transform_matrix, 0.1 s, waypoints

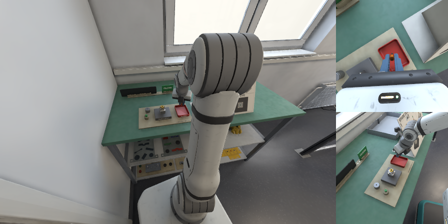R 524 -175 87, 29 -22 -93, -58 -81 1, 12. Camera 1 121 560, 68 -26 -68, -35 -94 0
matrix: 0.758 -0.584 0.292 0.524 -0.541 -0.812 -0.218 -0.175 0.364 0.007 -0.931 0.087; gripper: 0.012

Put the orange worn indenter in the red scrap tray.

matrix: 0.734 -0.584 0.346 0.524 -0.525 -0.812 -0.256 -0.176 0.430 0.006 -0.903 0.075; gripper: 0.000
